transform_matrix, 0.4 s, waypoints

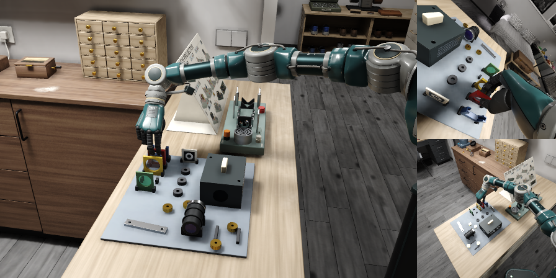R 469 -619 73, 1 0 -100, 70 71 1, 7, tips 15 35 124, 24 57 126, 6 57 125, -10 40 61, -21 40 55. Base. Camera 969 303 695, -53 -69 -49, -80 60 2
matrix: -0.712 0.702 0.013 0.469 0.702 0.712 0.001 -0.619 -0.009 0.010 -1.000 0.073; gripper: 0.007; thumb: 0.015 0.035 0.124; index: 0.024 0.057 0.126; middle: 0.006 0.057 0.125; ring: -0.010 0.040 0.061; little: -0.021 0.040 0.055
base: 0.000 0.000 0.000

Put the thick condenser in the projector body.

matrix: -0.712 0.702 0.019 0.469 0.702 0.713 -0.006 -0.620 -0.018 0.010 -1.000 0.081; gripper: 0.000; thumb: 0.017 0.058 0.115; index: 0.022 0.045 0.121; middle: 0.006 0.048 0.120; ring: -0.010 0.040 0.058; little: -0.021 0.040 0.053
base: 0.000 0.001 0.000
